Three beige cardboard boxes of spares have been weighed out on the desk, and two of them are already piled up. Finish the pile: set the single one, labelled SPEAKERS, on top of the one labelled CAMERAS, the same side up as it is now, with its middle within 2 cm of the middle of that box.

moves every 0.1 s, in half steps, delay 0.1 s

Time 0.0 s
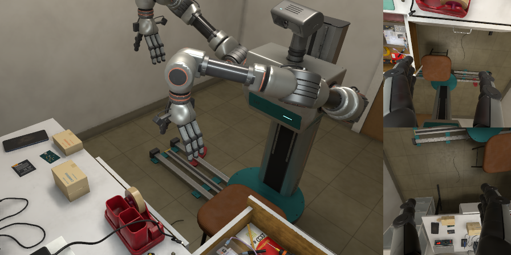C536 R466630553500600500570500428126t500425645i523574647m500574647r477574647e496600628 L503651436500600500430500572126t500576645i523426647m500426647r477426647e588607446

hold
B500499504
B500495514
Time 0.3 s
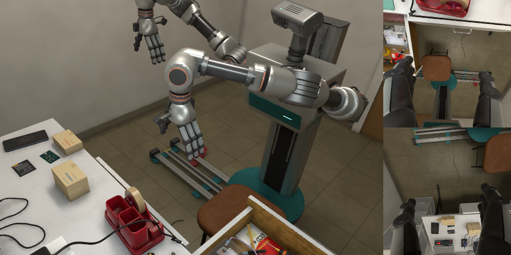C536 R466630552500600500570500428126t500425645i523574647m500574647r477574647e496600628 L504651436500600500430500572126t500576645i523426647m500426647r477426647e588607446

B500489527
B500484540
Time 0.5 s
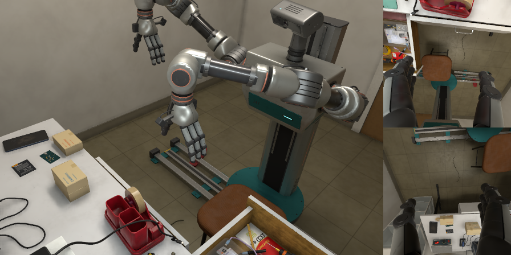C536 R466630549500600500572500430126t500425645i523574647m500574647r477574647e495600626 L506651434500600500428500570126t500576645i523426647m500426647r477426647e589607446

B499479551
B498475560
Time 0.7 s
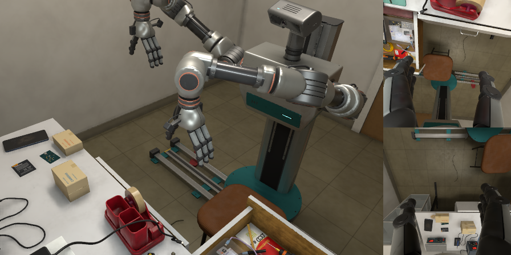C536 R463630541500600500576500435126t500425645i523574647m500574647r477574647e488600621 L511651429500600500424500565126t500576645i523426647m500426647r477426647e593607447

B497473567
B495472572
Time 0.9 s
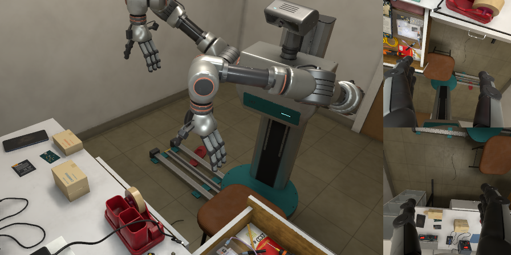C536 R462630530500600500582500443126t500425645i523574647m500574647r477574647e479600612 L520651423500600500418500557126t500576645i523426647m500426647r477426647e599607449

B493471574
B491471573
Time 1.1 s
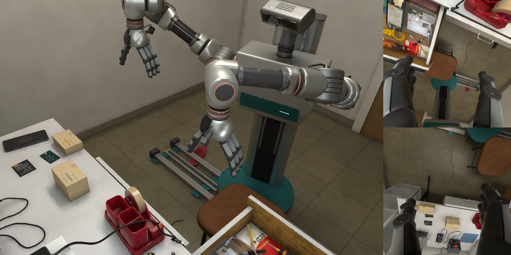C536 R462630518500600500588500453126t500425645i523574647m500574647r477574647e470600601 L532651418500600500412500547126t500576645i523426647m500426647r477426647e607607452

B490473569
B491476564
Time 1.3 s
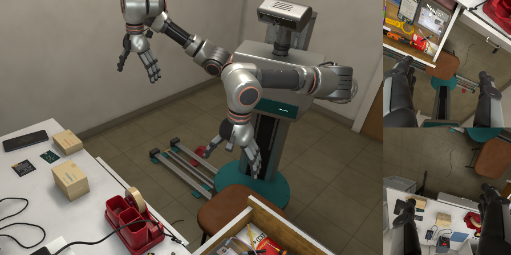C536 R463630506500600500593500463126t500425645i523574647m500574647r477574647e462600590 L545651415500600500407500537126t500576645i523426647m500426647r477426647e616607457

B491480556
B491484546
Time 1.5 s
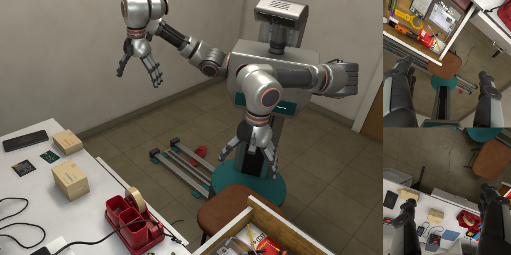C536 R466630497500600500596500472126t500425645i523574647m500574647r477574647e456600579 L556651414500600500404500528126t500576645i523426647m500426647r477426647e623607462

B493488535
B495493522
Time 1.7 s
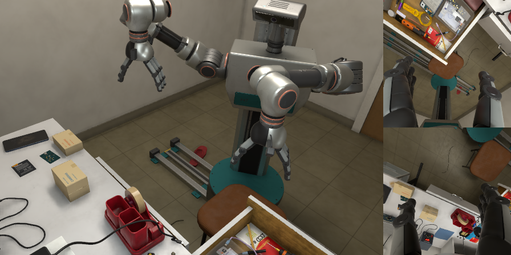C536 R469630490500600500598500478126t500425645i523574647m500574647r477574647e453600571 L564651414500600500402500522126t500576645i523426647m500426647r477426647e628607467

hold
hold
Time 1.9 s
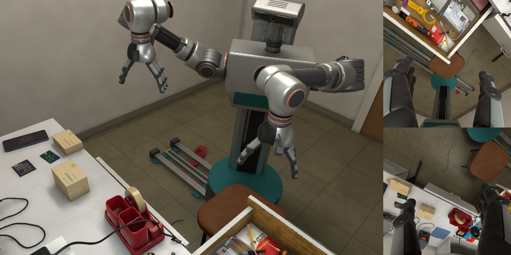C536 R471630488500600500598500481126t500425645i523574647m500574647r477574647e452600567 L567651414500600500402500519126t500576645i523426647m500426647r477426647e631607470

hold
hold
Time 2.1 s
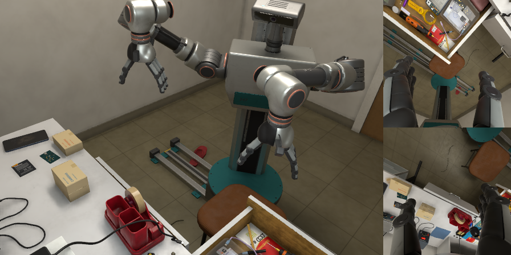C536 R470630488500600500598500481126t500425645i523574647m500574647r477574647e452600567 L567651414500600500402500519126t500576645i523426647m500426647r477426647e631607470

hold
R487506501498502501500e490518499
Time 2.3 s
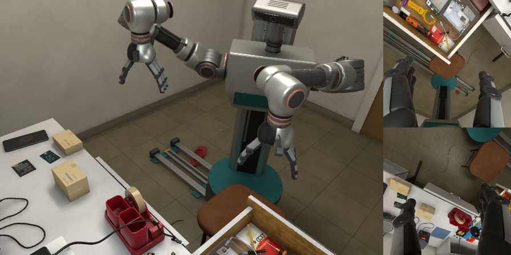C536 R470630488500600500598500481126t500425645i523574647m500574647r477574647e452600567 L567651414500600500402500519126t500576645i523426647m500426647r477426647e631607470

R472516499496506502500e479536500
R454526500495510503500e471552502
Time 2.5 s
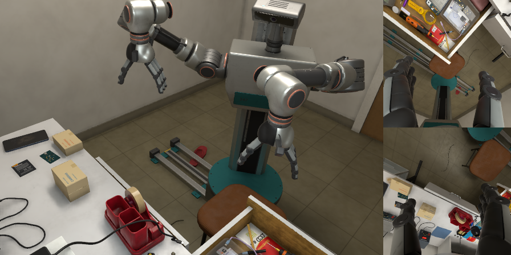C536 R469631488499600499598500480126t500425645i523574647m500574647r477574647e451601567 L567651414500600500402500519126t500576645i523426647m500426647r477426647e630607470

R439534501493514504500e470560507
R426542502493516504500e470568512
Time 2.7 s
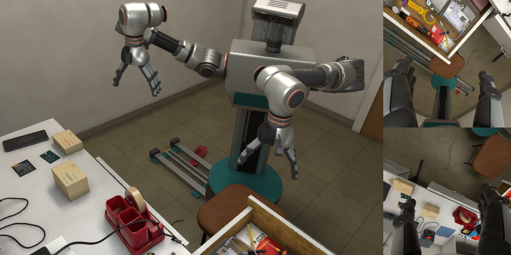C536 R463634488498600497597501475126t500425645i523574647m500574647r477574647e448607568 L567651414500600500402500519126t500576645i523426647m500426647r477426647e631607470

R417544502491518505500
R411548501489520506500
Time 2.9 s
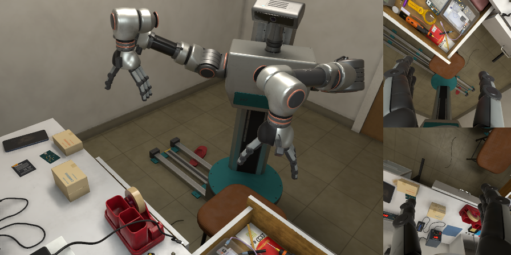C536 R452640489496600493594501467126t500425645i523574647m500574647r477574647e444618570 L567651414500600500402500519126t500576645i523426647m500426647r477426647e631607470

R411548501490520508500
R412548502490518508500
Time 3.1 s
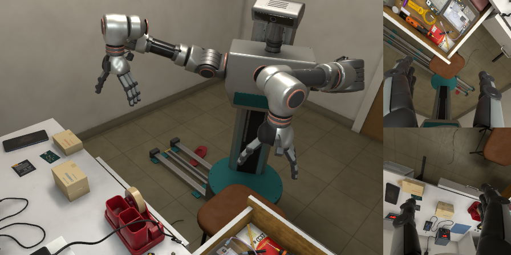C536 R444644489494599491592502462126t500425645i523574647m500574647r477574647e442621571 L567651414500600500402500519126t500576645i523426647m500426647r477426647e631607470

R414550502489518506500
R413552500489520506500
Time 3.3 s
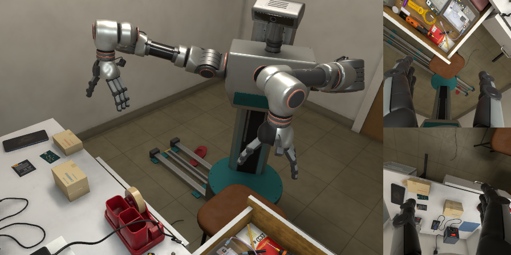C536 R435650489491599488589502455126t500425645i523574647m500574647r477574647e441626574 L567651414500600500402500519126t500576645i523426647m500426647r477426647e631607470

R413554500489520508500
R416556501489520508500
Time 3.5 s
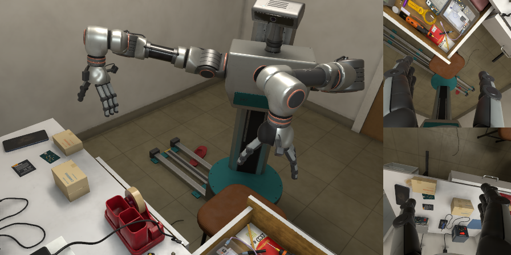C536 R425656489489598485586502448126t500425645i523574647m500574647r477574647e440632576 L567651414500600500402500519126t500576645i523426647m500426647r477426647e631607470

R419558501490518508500
R420560500489518506500
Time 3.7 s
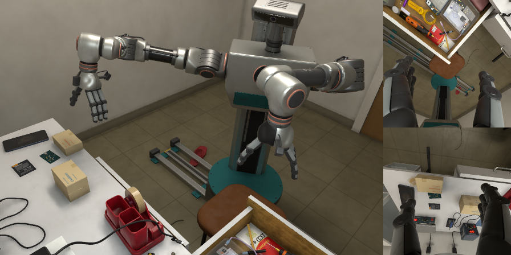C536 R415662489485597482581502442126t500425645i523574647m500574647r477574647e439636578 L567651414500600500402500519126t500576645i523426647m500426647r477426647e631607470

R422560499488518507500
R431556499490518508500
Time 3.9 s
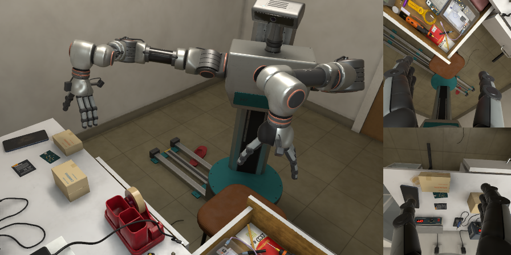C536 R407669489482596480577501436126t500425645i523574647m500574647r477574647e439640579 L567651414500600500402500519126t500576645i523426647m500426647r477426647e631607470

R443550500492516507500
R461538499493510504500
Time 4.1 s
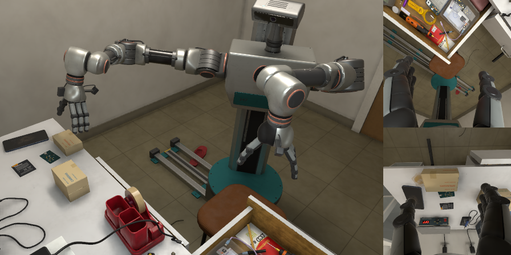C536 R399675489478595478573501431126t500425645i523574647m500574647r477574647e439642580 L567651414500600500402500519126t500576645i523426647m500426647r477426647e631607470

R474526498495506503500
R486514499
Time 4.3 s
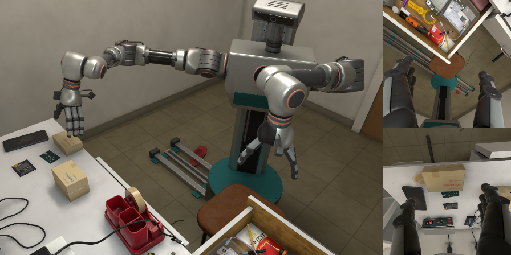C536 R395678489477594477570500429126t500425645i523574647m500574647r477574647e439643581 L567651414500600500402500519126t500576645i523426647m500426647r477426647e631607470

hold
hold
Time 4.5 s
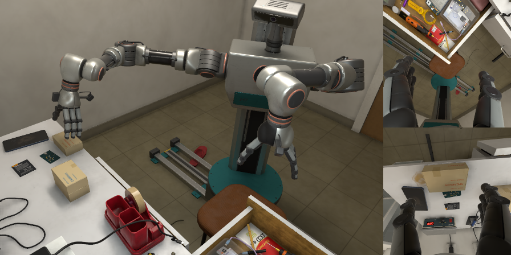C536 R394680489476594476570500428126t500425645i523574647m500574647r477574647e439644581 L567651414500600500402500519126t500576645i523426647m500426647r477426647e631607470

hold
R503514501
R504532503
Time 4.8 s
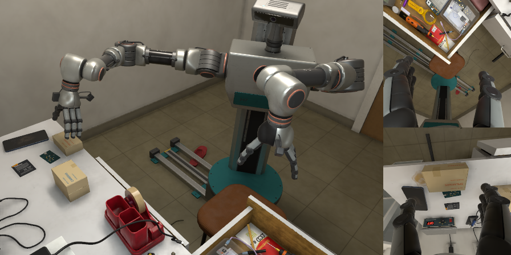C536 R394679489476594476570500428126t500425645i523574647m500574647r477574647e439644581 L567651414500600500402500519126t500576645i523426647m500426647r477426647e630607470

R504548503
R504558503
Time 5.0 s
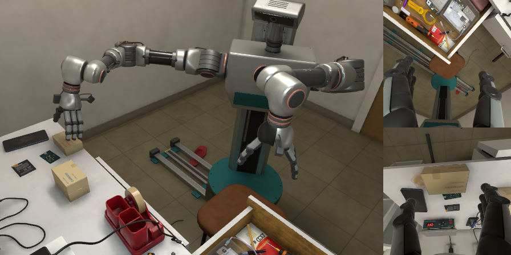C536 R395683490476594476570500428126t500425645i523574647m500574647r477574647e439645582 L567651414500600500402500519126t500576645i523426647m500426647r477426647e630607470

R503554501
R500544500498500501500
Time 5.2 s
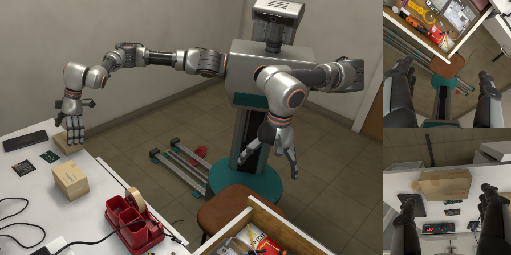C536 R395689490476594476570500428126t500425645i523574647m500574647r477574647e439647583 L567651414500600500402500519126t500576645i523426647m500426647r477426647e630607470

R500534500
R500524500
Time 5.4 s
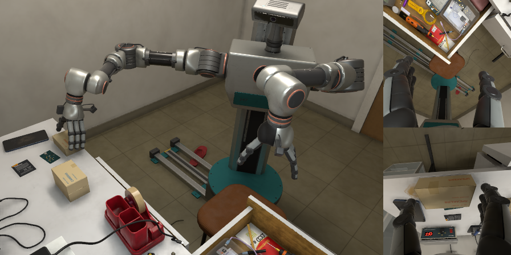C536 R395694490475594476570500428126t500425645i523574647m500574647r477574647e439648584 L567651414500600500402500519126t500576645i523426647m500426647r477426647e630607470

R500512500
hold
